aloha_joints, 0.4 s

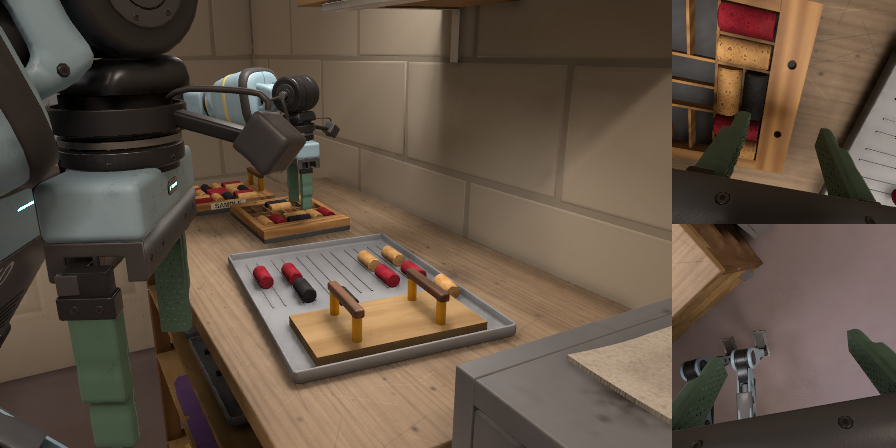R joints 145 73 -81 119 -70 111 -130, 403 -364 192, 0 0 -100, 0 -100 0, 110. L joints 139 77 -96 109 -85 96 -125, 461 436 80, 0 0 -100, 39 -92 0, 60. Torso joints 276. Base. Camera 509 -666 369, 2 95 -30, 100 -3 -2
[2.424, 1.351, -1.676, 1.902, -1.482, 1.677, -2.185, 0.55, 2.539, 1.280, -1.416, 2.080, -1.223, 1.945, -2.267, 1.00, 0.276, 0.000, 0.000, 0.000]

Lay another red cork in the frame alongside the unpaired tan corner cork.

[2.416, 1.183, -1.674, 2.047, -1.439, 1.626, -1.904, 0.55, 2.535, 1.282, -1.418, 2.082, -1.226, 1.941, -2.268, 1.00, 0.278, 0.000, 0.000, 0.000]
